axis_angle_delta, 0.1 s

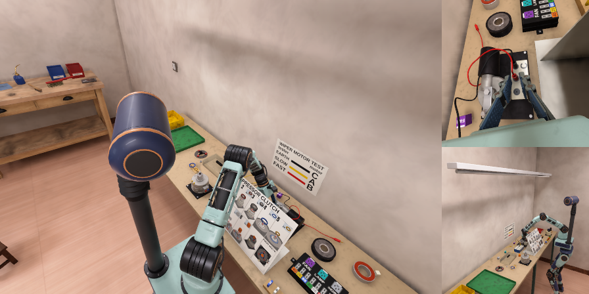R 571 87 78, 12 -59 -80, -98 -19 0, 23. Base. Camera -146 -278 1048, 51 62 -59, 80 -60 5

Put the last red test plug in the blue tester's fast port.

position: -0.2 0.8 1.0; rotation: -0.15 0.89 0.42 0.1
base: 0.0 0.0 0.0
